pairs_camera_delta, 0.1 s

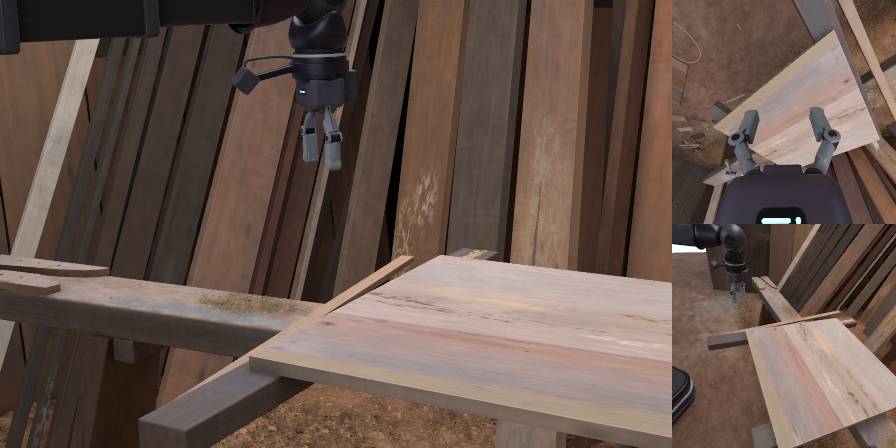R -17 -75 1248, 2 98 22, -40 -19 90, 56. Camera 541, -2 -97 -22

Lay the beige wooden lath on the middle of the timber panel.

position x=-4 y=-11 z=+51 rotation rx=-0.1 ry=-4.9 rz=-1.1
